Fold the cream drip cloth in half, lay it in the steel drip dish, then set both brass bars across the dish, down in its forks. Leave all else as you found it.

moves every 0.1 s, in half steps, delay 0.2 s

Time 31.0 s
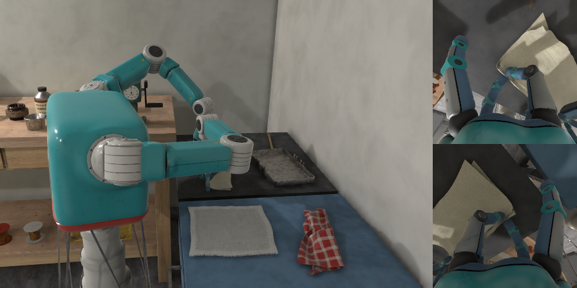C523 R496664559500600500400500492000t500491621i575500622m500504619r424500621e514607489 L490665611500600500600500508000t500512620i576500621m500498619r415500618e435571636

R566432511507494487500 L554432508502496486500
R575442511509492482500 L563440508505494479500
R583450513510492477500 L568450510507490474500
R588456513513490473500 L571456511506488472500
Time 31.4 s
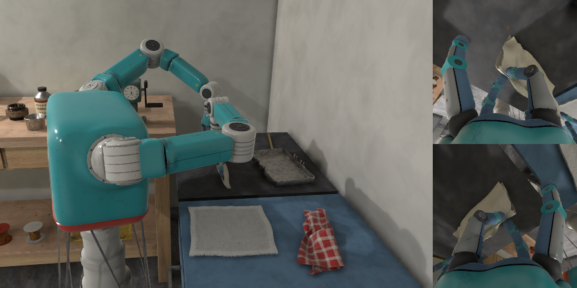C523 R510649561507600504401508489000t500491621i575500622m500504619r424500621e516599487 L501651613508600501599491510000t500512620i576500621m500498619r415500618e435566634

R590460512514490470500 L574458512505490470500
R591460514514490470500 L575458511506490468500
R593462515514490470500e504476487 L575462511506490468500
R593466515514490470500 L576466512506490468500
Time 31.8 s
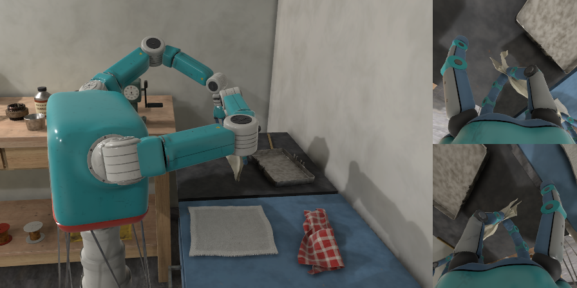C523 R529640564526595514405528484000t500491621i575500622m500504619r424500621e517593484 L518642615529596507594471517000t500512620i576500621m500498618r415500618e438564631

R594474517516492469500 L582474514508492467500
R595482518516494469500 L586482519508494467500e534512474
R594492521516496469500 L590490521508496467500
R593498524516498469500 L592498525509496466500
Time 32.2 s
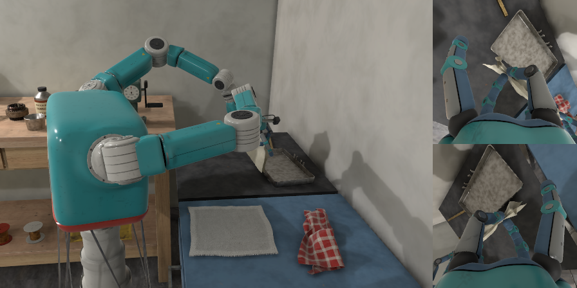C523 R548634567543587524414547482000t500491621i575500622m500504619r424500621e517591483 L533636618547587513585451521000t500512620i576500621m500498618r415500618e441565628

R592506526517498468500 L592506525509498466500
R592512525518498470500 L590512526509500469500
R581522521516500474500 L580522524508500471500m500513491
R566528518513500477500 L567528521507500474500
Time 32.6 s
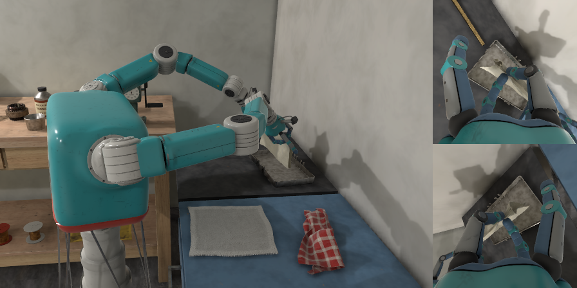C523 R572634573562570536429569488000t500491621i575500622m500504619r424500621e516597486 L557636624568570520568429518000t500512620i576500621m500499618r415500618e453575620

R546526515510500484500 L549528515506500481500
R531520507508500489500 L531522509504500487500
R514510502 L513510504
L503500501
